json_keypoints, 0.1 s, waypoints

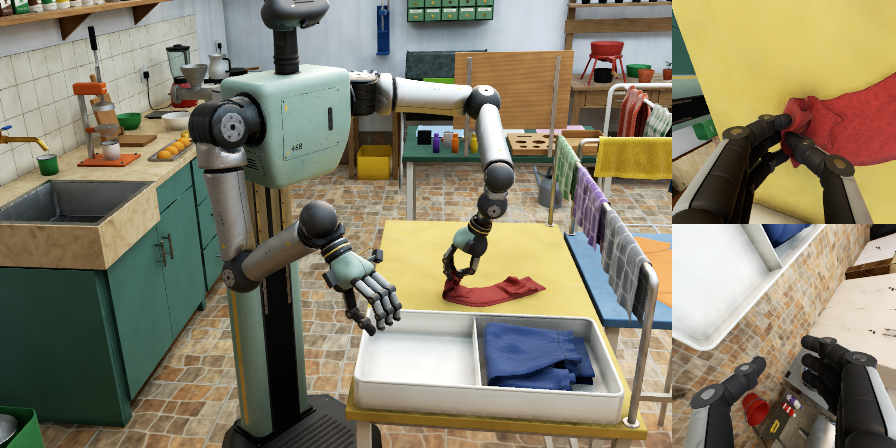R 579 -263 222, 66 0 -75, 75 0 66, 40, tips 0 -30 145, 23 28 147, 0 28 147, -23 28 147. L 387 269 66, -39 -14 -91, 86 29 -41, 1, tips 0 10 146, 23 -1 145, 0 -9 149, -23 1 145. Base. Camera 1299 -1078 869, -66 65 -37, 71 70 -4
{"right": {"points": [499.2, -262.8, 311.7, 556.6, -263.2, 202.0, 601.5, -263.2, 242.0], "thumb": [0.0, -29.8, 144.8], "index": [23.0, 28.0, 146.6], "middle": [0.0, 28.0, 146.5], "ring": [-23.0, 27.7, 146.7]}, "left": {"points": [434.3, 285.6, 175.3, 396.6, 272.4, 61.7, 378.1, 266.2, 70.6], "thumb": [0.0, 10.4, 145.6], "index": [23.0, -1.1, 145.0], "middle": [0.0, -8.7, 149.1], "ring": [-23.0, 1.4, 145.3]}, "base": [0.0, 0.0, 0.000]}

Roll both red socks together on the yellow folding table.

{"right": {"points": [498.9, -263.8, 311.3, 556.4, -264.0, 201.8, 601.0, -264.0, 241.5], "thumb": [0.0, -29.9, 144.7], "index": [23.0, 27.8, 146.6], "middle": [0.0, 27.9, 146.5], "ring": [-23.0, 27.3, 146.5]}, "left": {"points": [455.4, 292.4, 167.5, 405.7, 275.1, 59.1, 389.4, 269.6, 69.3], "thumb": [0.0, -0.1, 141.1], "index": [23.0, 0.2, 144.4], "middle": [0.0, 2.7, 144.5], "ring": [-23.0, 3.7, 144.1]}, "base": [0.1, -0.1, 0.000]}
